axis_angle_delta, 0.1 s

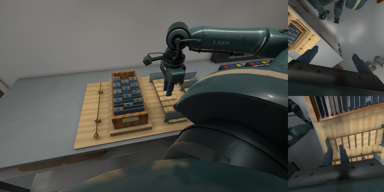R 272 -392 166, 1 -1 -100, 82 -57 1, 22. L 310 167 513, 0 0 -100, 0 100 0, 110. Base. Head -46 44. Camera 86 -59 497, 49 -52 -70, -72 -69 0

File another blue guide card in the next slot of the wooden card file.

right position: -4.8 -0.8 -1.4; rotation: 0.52 0.85 -0.11 0.4
left position: 0.0 0.0 0.0
base: 0.0 0.0 0.0
